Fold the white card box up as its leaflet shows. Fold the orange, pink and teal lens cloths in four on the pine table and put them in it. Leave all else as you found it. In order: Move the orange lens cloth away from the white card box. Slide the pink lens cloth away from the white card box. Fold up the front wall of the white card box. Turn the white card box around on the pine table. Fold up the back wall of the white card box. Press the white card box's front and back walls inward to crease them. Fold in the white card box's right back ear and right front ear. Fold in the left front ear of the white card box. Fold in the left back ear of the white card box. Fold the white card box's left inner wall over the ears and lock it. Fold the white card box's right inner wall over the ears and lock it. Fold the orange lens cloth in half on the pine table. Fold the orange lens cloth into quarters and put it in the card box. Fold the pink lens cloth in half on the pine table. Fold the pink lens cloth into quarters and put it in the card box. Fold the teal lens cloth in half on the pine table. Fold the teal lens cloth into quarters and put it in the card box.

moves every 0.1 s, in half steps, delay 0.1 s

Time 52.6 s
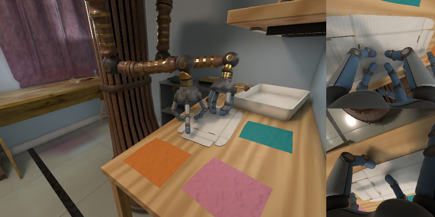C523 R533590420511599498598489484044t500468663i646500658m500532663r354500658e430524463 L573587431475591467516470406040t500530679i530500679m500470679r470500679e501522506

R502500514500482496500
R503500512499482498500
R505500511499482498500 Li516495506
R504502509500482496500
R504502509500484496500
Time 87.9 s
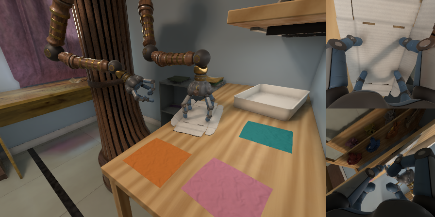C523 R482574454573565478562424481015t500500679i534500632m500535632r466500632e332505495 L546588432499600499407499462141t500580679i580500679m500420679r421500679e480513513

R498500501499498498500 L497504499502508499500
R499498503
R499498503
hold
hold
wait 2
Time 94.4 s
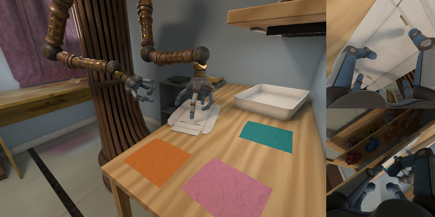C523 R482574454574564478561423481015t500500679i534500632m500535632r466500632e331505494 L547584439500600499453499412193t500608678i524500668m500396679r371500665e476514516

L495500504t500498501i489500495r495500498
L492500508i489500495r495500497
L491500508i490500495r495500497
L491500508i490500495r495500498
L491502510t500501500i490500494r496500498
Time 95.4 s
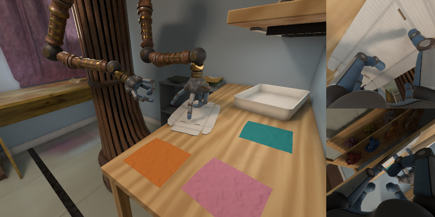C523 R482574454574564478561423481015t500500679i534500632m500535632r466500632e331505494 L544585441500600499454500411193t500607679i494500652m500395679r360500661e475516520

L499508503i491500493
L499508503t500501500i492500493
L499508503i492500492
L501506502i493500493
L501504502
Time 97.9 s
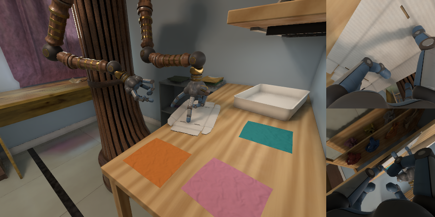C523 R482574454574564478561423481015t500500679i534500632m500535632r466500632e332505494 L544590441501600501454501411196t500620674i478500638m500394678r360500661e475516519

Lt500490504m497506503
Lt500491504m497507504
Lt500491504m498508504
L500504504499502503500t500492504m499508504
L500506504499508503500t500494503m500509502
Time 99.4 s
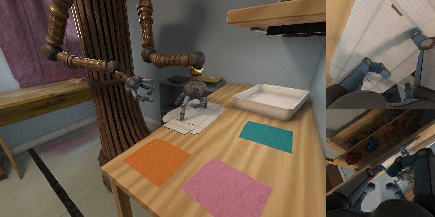C523 R481574454574564478561423481015t500500679i534500632m500535632r466500632e332505494 L544589441501600500422501438196t500612678i478500638m494393679r360500661e477517521

L498504501499528503500
L498506501497526503500
L498504501497524503500t500493502m504497498
L499504503497520503500t500490502m504495497
L501504502497514503500t500489502m504492497
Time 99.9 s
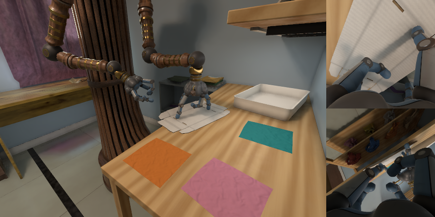C523 R482574454574564478561423481015t500500679i534500632m500535632r466500632e332505494 L543589440501600500410501457196t500613678i478500638m501396679r360500661e478517522

Lt500493501m502494498
Lt500499501m499498501
L500502504500502500500t500503501m496504503
hold
hold
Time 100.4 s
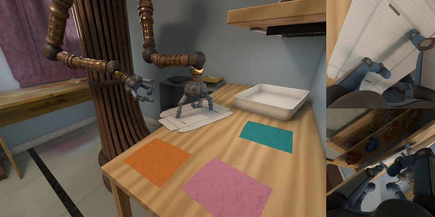C523 R482574454574564478561423481015t500500679i534500632m500535632r466500632e332505494 L544589440500600499408500462196t500608679i478500638m502391678r360500661e479517522

L497506503500504500500t500505498m498506501
L497506503500510500500t500509496m497505501
L497506503500516500500t500512494
L498506501500520500500t500511494m500508502
L500506500499522503500t500505496m504510502
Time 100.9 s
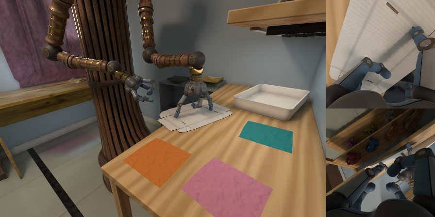C523 R482574454574564478561423481015t500500679i534500632m500535632r466500632e332505494 L543590440501600499405501470196t500619675i478500638m496392678r360500661e479517523

L500506500499524503500t500493503m508511503
L501500502500500500500t500488506m511512503
Lt500489505m512512503
L501500502t500486506m508508503
Lt500486506m501502502
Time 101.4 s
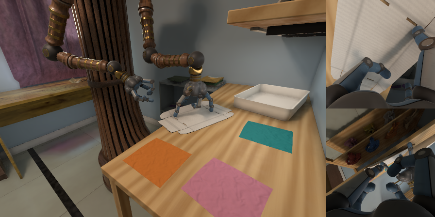C523 R482574454574564478561423481015t500500679i534500632m500535632r466500632e332505494 L544589440502600500403502475194t500614677i478500638m506400680r360500661e479517523

Lt500487506m495497501
Lt500492504m488492498
Lt500499501m488489496
Lt500506498m488491495
L500504504501502497500t500510495m494494496
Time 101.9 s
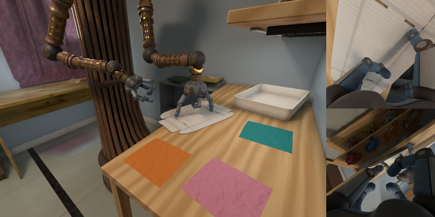C523 R482574454574564478561423481015t500500679i534500632m500535632r466500632e332505494 L543589440500600499403500475196t500609680i478500638m495392678r360500661e479517522

L500502504501508497500t500513492m502502499
L499502503501512497500t500509493m507505502
L498498501500496500500t500502497m507506503
L499496503t500491504m505504502
Lt500489506m505506503
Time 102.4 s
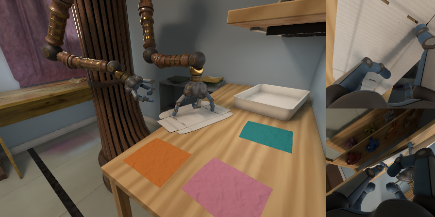C523 R482574454574564478561423481015t500500679i534500632m500535632r466500632e331505494 L544589440500600500403500476196t500620672i478500638m498393678r360500661e480517522

Lt500490505m505507503
Lm505508503
Lm503507502
L498498501t500501501m499506502
L498490501m495504500
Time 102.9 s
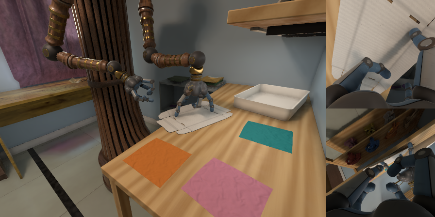C523 R482574454574564478561423481015t500500679i534500632m500535632r466500632e331505494 L544589440501600500403501476193t500610678i478500638m504397680r360500661e479517523

L499478503t500502501m492501499
L501470502t500501500m496496498
L501468502t500499500m500495499
L501478502t500498500m503496500
Lt500498500m502498500
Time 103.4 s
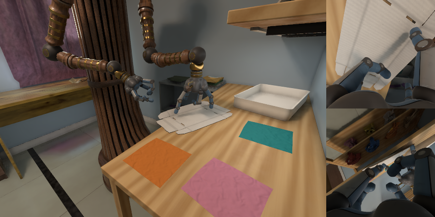C523 R482574454574564478561423481015t500500679i534500632m500535632r466500632e331505494 L544583440501600499403500476195t500611679i478500638m498397679r360500661e479517522

L499498503
hold
Lt500490500i515500515m500501499r522500513
L498498505500502500500t500481500i563500539m500506499r538500518
L497498508500506500500t500478500i575500539m500511500r539500516
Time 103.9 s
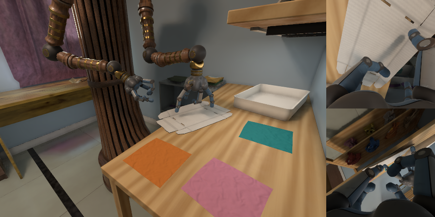C523 R482574454574564478561423481015t500500679i534500632m500535632r466500632e331505494 L543582440500600500403500477182t500599679i494500654m500398679r378500672e479517522

L493498509500508500500t500480499m500512500r527500507
L491498510500508500500t500483500i531500507m500512500r517500502
L491496510500508500500t500485500m500511500r513500500
L492496512500510500500t500489500m500512500r512500500
L492496512500510500500t500492500m500512500r512500500
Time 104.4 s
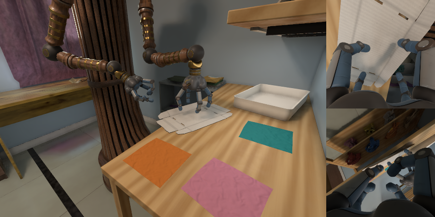C523 R482574454574564478561423481015t500500679i534500632m500535632r466500632e331505494 L541582442501600500401501485136t500572679i554500679m500416679r412500679e479518526

L490498513500510500500t500491500m500512500r512500500
L488498514500512500500t500489500m500512500r512500500
L488496514500512500500t500488500m500512500r512500500
L489496516500512500500t500495500m500512500r512500500
L489496516501512502500t500496500m500512500r512500500
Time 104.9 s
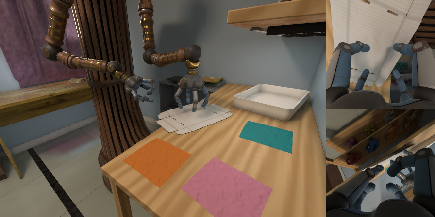C523 R482574454574564478561423481015t500500679i534500632m500535632r466500632e331505494 L539581446501600500400501496103t500557679i555500679m500434679r430500679e478520531

L488496514499514503500t500498500m500511500r512500500
L488496514498512501500m500505500r511500500
L489498516500512500500m500504500r505500500
L488496514500512500500r505500500
L488496514500512500500
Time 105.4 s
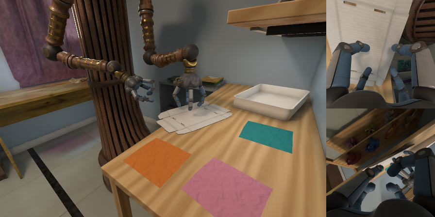C523 R482574454574564478561423481015t500500679i534500632m500535632r466500632e331505494 L536580449500600499400500508092t500555679i555500679m500444679r443500679e478522535

L488498514500512500500
L490496513500510500500r501500500
L492496512500510500500
L492498512501510502500
L491498510501508502500
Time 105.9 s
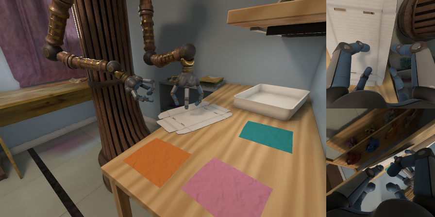C523 R482574454574564478561423481015t500500679i534500632m500535632r466500632e332505494 L533580452500600500402500518091t500555679i555500679m500445679r445500679e478523540

L493496509500506500500
L495498509500506500500
L496498506500504500500
hold
hold
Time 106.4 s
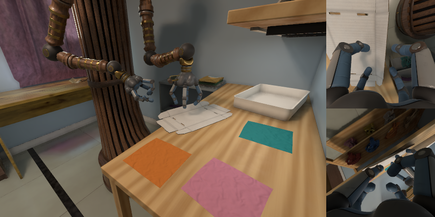C523 R482574454574564478561423481015t500500679i534500632m500535632r466500632e332505494 L532580453500600500403500522091t500555679i555500679m500445679r445500679e478523541

L500504500500502500500
L500508500
L500510500500502500500
L500512500500504500500
L500512500500504500500
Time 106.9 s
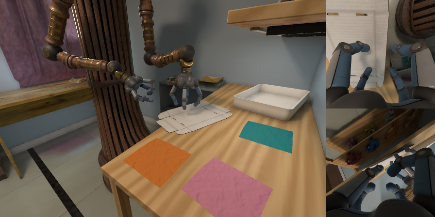C523 R482574454574564478561423481015t500500679i534500632m500535632r466500632e332505494 L532582453500600500403500525091t500555679i555500679m500445679r445500679e478523541

L500514500
L501514502500502500500
L501514502
L501512502
L499512503
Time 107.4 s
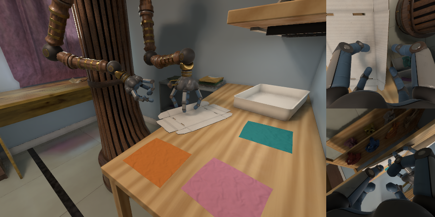C523 R482574454574564478561423481015t500500679i534500632m500535632r466500632e332505494 L532586453500600500404500526091t500555679i555500679m500445679r445500679e478523541

L499512503
L499510503
hold
hold
Lt500497500i497500500m500503500r503500500
Lt500491500i491500500m500509500r508500500
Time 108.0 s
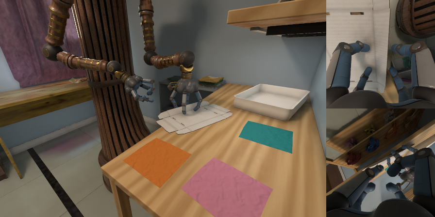C523 R482574454574564478561423481015t500500679i534500632m500535632r466500632e332505494 L532588453500600500404500526090t500555679i554500679m500445679r446500679e478523541

Lt500487500i488500500m500512500r512500500
Lt500487500i488500500m500512500r512500500
Lt500487500i487500500m500513500r512500500
Lt500487500i487500500m500513500r512500500
Lt500494500i488500500m500512500r512500500
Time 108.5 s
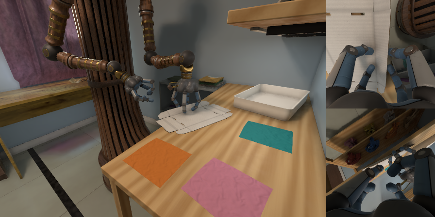C523 R482574454574564478561423481015t500500679i534500632m500535632r466500632e332505494 L532588453500600500404500526053t500535679i537500679m500463679r462500679e478523541

Lt500501500i494500500m500506500r505500500
Li499500499m500501499r505500499
Lt500494498i495500497m500505497r503500498
Lt500489497i491500496m500509496r508500496
Lt500488496i488500495m500512495r510500495
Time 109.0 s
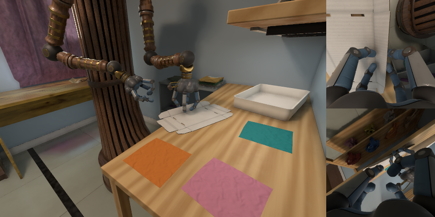C523 R482574454574564478561423481015t500500679i534500632m500535632r466500632e332505494 L532588453500600500404500526040t500530678i529500678m500471677r471500677e478523541

hold
Lt500494498i493501497
Lr504500499
hold
hold
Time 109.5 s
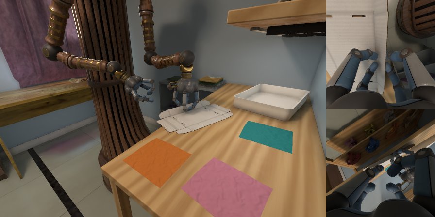C523 R482574454574564478561423481015t500500679i534500632m500535632r466500632e332505494 L532588452500600500404500526028t500524677i523499675m501477675r477500675e478523541

Lm499503499r502500499
Lt500498499i497501499m499502499r500499500
Lt500499499i498501500m499501500
Li499501500r499499500
Lm499500500
Lt500499500m499501500
Lt500498499i498501499m499502499r501500499
Li497501499m499503499r502500499
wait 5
L502502506500506500500
L508502509500514500500
L514500512500518500500
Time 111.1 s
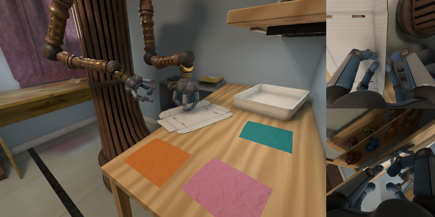C523 R482574454574564478561423481015t500500679i534500632m500535632r466500632e332505494 L533588453500600499404500530027t500525676i522499675m500478675r477501675e478523542

L516500511501522502500r501499500
L516500511503524501500t500497500i497502499m500501500r502499500
L517500510502526499500
L519500509500528500500
L521500508500530500500t500499500i499503501m500499501r501498500
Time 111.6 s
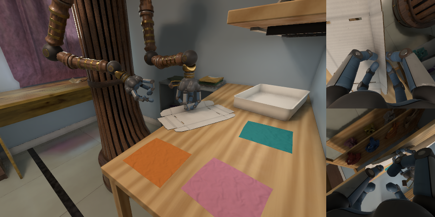C523 R482574454574564478561423481015t500500679i534500632m500535632r466500632e332505494 L537588455500600500413500550024t500523677i522497675m500479675r476502676e480523541

L521500508500530500500t500501501i501503502m500498502r500498501
L523500508500532500500i502503502m500497502r499498501
L524500505502534499500m500497502r499497501
L523502503502534499500t500503501i504503502m500496502r499497501
L522500501500532500500t500505501i508503503m500494502r496498502
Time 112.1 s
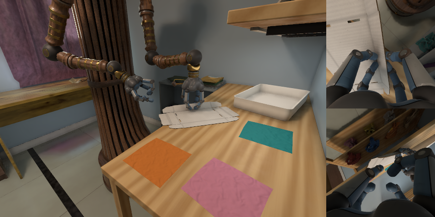C523 R482574454574564478561423481015t500500679i534500632m500535632r466500632e332505494 L544588456499600500432500573028t500524678i523498677m500476677r475501677e481522539

L522500501499532498500t500505501i508503503r495498502
L515500500499520498500i507503503m500497501
Lt500501500r497498501
hold
L499498503500500500500t500499500r500498500
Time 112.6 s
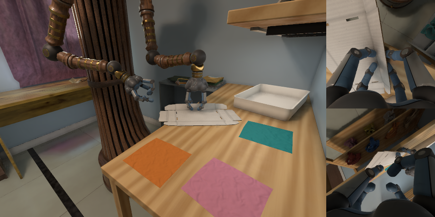C523 R482574454574564478561423481015t500500679i534500632m500535632r466500632e332505494 L548588456500600500446500584039t500529679i531500680m500471679r469500680e483522537

Li501502500
L503498501500506500500r501499499
L506498499500512500500i500501499
L509498501500516500500i499501499r502500499
L512498502500520500500
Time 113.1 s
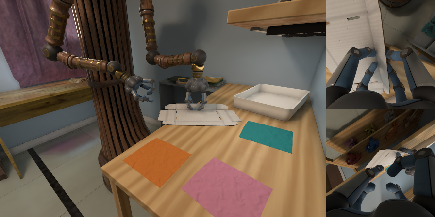C523 R482574454574564478561423481015t500500679i534500632m500535632r466500632e331505494 L549588456499600500451500587038t500528679i531501679m500471679r470499679e483521536

L513498499500524500500i498500500
L513498499499528498500
L514498498499528498500r502500499
L515498495500530500500i497500499
L517498493500530500500
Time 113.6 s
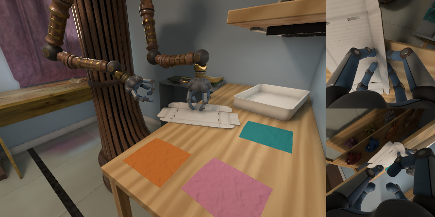C523 R482574454574564478561423481015t500500679i534500632m500535632r466500632e331505494 L552588455499600499474500597038t500528679i531500680m500471679r470500679e485520534

L517498493499532498500r502500500
L514500492499532498500i497501499
L515498489500532500500r503500500
L514498487500532500500
L512498488500532500500i498500499r502500499
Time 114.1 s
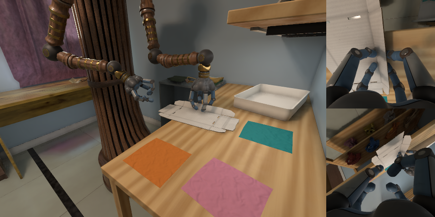C523 R482574454574564478561423481015t500500679i534500632m500535632r466500632e331505494 L557588452499600500504500600038t500528679i529500679m500471679r471500679e488519529

L510498487499532498500
L510498487499532498500
L508498488499530498500
L507500486500528500500i499502499
L507500486500526500500
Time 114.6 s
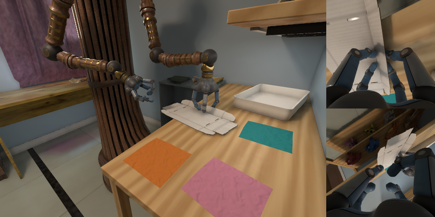C523 R482574454574564478561423481015t500500679i534500632m500535632r466500632e331505494 L560588448499600500533500594038t500528679i528499679m500471679r471501679e491517525

L505498487499524498500
L502498488499520498500r501499499
L502498490499518498500
L502498495500512500500i500501500
hold
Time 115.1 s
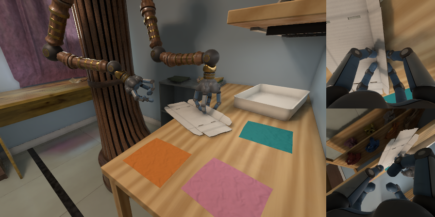C523 R482574454574564478561423481015t500500679i534500632m500535632r466500632e331505494 L561588444499600500552500586038t500528679i528500678m500471679r472500678e493515522

Li500501501
hold
hold
L499500498499504498500i501501501r501499500
L502500495499510498500
L503498492500516500500r501499500
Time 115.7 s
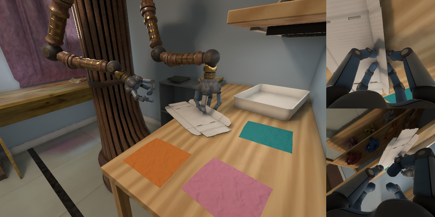C523 R482574454574564478561423481015t500500679i534500632m500535632r466500632e331505494 L561588443499600501554500584038t500528679i528500679m500471679r471500679e494515522

L502498490500518500500i502501501
L502500488499520498500
L502498488497522499500
L501498487497524499500
L501498487500524500500
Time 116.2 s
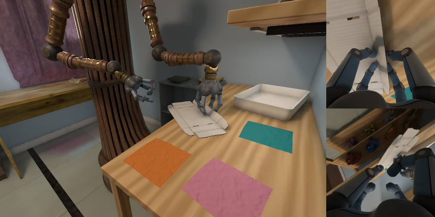C523 R482574454574564478561423481015t500500679i534500632m500535632r466500632e331505494 L562588440499600500568500573038t500528679i529500679m500471679r471500679e496514519

L500498485500526500500i501502500e503492481
L499498483499528498500e502492484
L497498482499528498500
L497498484499528498500
L495500485500528500500
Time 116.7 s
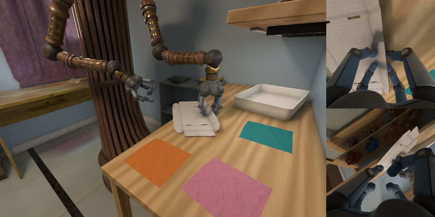C523 R482574454574564478561423481015t500500679i534500632m500535632r466500632e331505494 L561588435500600501585500553038t500528679i529500679m500471679r472500679e497511516

L493498483500528500500
L492496482497528499500
L491498484497528499500
L492500486500526500500
L492498486500524500500
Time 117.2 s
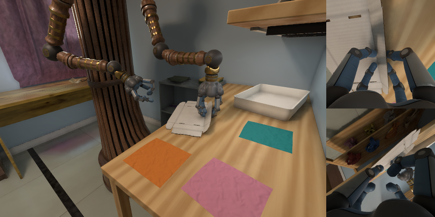C523 R482574454574564478561423481015t500500679i534500632m500535632r466500632e331505494 L560588430500600501596500529038t500528679i529501679m500471679r472499679e498510513

L492498486500524500500i500499500r500501500
L491498489500524500500i499499500
L491498489498522501500
L492498491498520501500
L492498492499518498500r500499500
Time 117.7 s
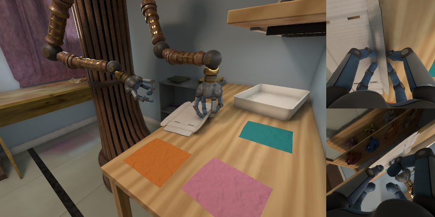C523 R482574454574564478561423481015t500500679i534500632m500535632r466500632e331505494 L557588426500600501600500507038t500528679i529500679m500471679r471501679e499509511

L493498494499514498500i499501499
L495498498498510501500
hold
L499500503500500500500
Lr501499500
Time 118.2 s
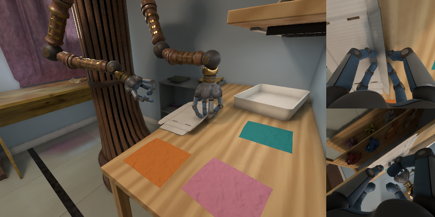C523 R482574454574564478561423481015t500500679i534500632m500535632r466500632e331505494 L556588425500600501600500498038t500528679i529499679m500471679r471500679e499508511

Li499501500
Lt500501500i500501500m500499500r501499499
L499496503t500507500i506501500m500494500r494499499
Lt500512500i514501500m500488500r487499499
L499496503t500516500i521501500m500484500r480500499
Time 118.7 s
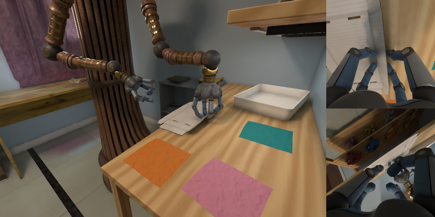C523 R482574454574564478561423481015t500500679i534500632m500535632r466500632e331505494 L556588425500600501600500498049t500535679i534500678m500466679r466499678e499509511

L499494503t500517500i519500500m500482500r481501500
Lt500518500i518499500m500481500r482501501
Lt500514500i513499500m500484500r487500501
Lm500490500
Lr496500500
